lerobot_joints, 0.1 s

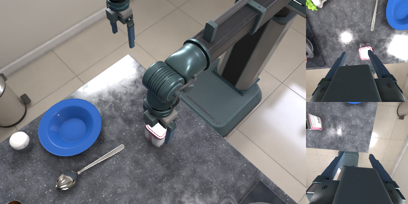R joints -1 93 93 0 -90 1, 637 -158 247, 0 0 -100, 0 -100 0, 80. L joints 0 179 151 0 -88 0, 789 175 247, 3 0 -100, 0 -100 0, 70. Torso joints 867. Camera 999 370 925, -34 -35 -87, -73 68 1
{"right_j1.pos": -1.2, "right_j2.pos": 92.6, "right_j3.pos": 92.6, "right_j4.pos": 0.0, "right_j5.pos": -90.0, "right_j6.pos": 1.1, "right_grip.pos": 100, "left_j1.pos": 0.4, "left_j2.pos": 178.7, "left_j3.pos": 150.9, "left_j4.pos": 0.0, "left_j5.pos": -88.1, "left_j6.pos": -0.4, "left_grip.pos": 87, "t1.pos": 867.0}

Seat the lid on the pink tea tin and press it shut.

{"right_j1.pos": -1.2, "right_j2.pos": 92.5, "right_j3.pos": 92.5, "right_j4.pos": 0.0, "right_j5.pos": -90.0, "right_j6.pos": 1.2, "right_grip.pos": 100, "left_j1.pos": 1.8, "left_j2.pos": 155.4, "left_j3.pos": 127.8, "left_j4.pos": 0.2, "left_j5.pos": -81.4, "left_j6.pos": -1.8, "left_grip.pos": 37, "t1.pos": 867.0}
